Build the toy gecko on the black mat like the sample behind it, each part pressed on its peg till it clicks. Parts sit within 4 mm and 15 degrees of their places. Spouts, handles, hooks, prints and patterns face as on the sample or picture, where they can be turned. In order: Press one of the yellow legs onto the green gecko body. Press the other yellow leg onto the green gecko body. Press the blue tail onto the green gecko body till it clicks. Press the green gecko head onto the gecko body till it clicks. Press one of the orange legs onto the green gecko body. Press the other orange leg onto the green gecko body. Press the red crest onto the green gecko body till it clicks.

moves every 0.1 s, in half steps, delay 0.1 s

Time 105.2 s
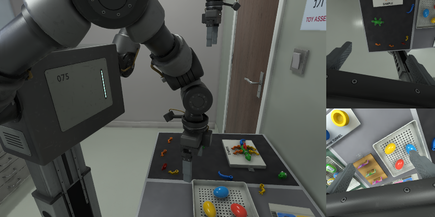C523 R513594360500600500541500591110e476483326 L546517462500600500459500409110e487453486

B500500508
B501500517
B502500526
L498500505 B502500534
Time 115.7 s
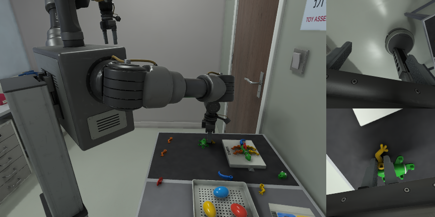C523 R553645470500600500476500403014e545552416 L413517554500600500566500425110e367453510

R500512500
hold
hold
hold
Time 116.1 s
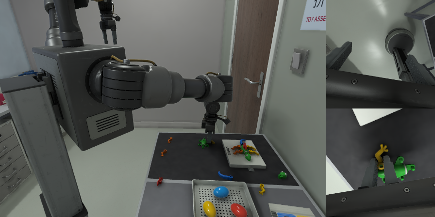C523 R552646471500600500476500403014e544553416 L412517553500600500566500425110e367453510

R500506500
R500502500500500500510
R500500500500500500506
hold
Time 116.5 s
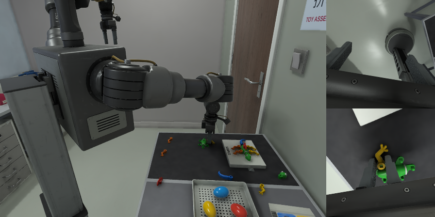C523 R553646471500600500476500403024e544552416 L413517554500600500566500425110e367453510

hold
R499496498
R499482498
R501468497
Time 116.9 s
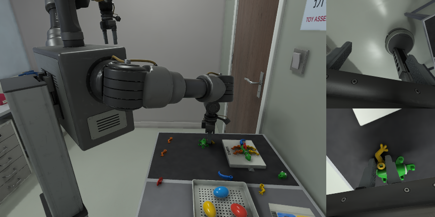C523 R552646470500600500476500403020e544552416 L413517554500600500566500425110e367453510

R506464487500506500500
R512470470500516500505e527474470
R525480437500532500500e543474438
R537486406500548500500e553482409
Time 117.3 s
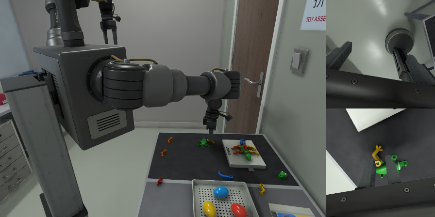C523 R554639466500600500468500405025e548548412 L413517554500600500566500425110e367453510

R545494384499558503500e553496387
R550498375501562502500e548494381
R550502374500564500500e539488384
R548500374498564501500e528492384
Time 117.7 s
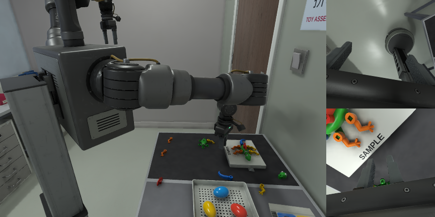C523 R564638442500600500432500427025e559545389 L413517553500600500566500425110e367453510

R547500377498564501500e518498379
R548500374500566500500e511498378
R549500376500564500500
R550502374500564500500
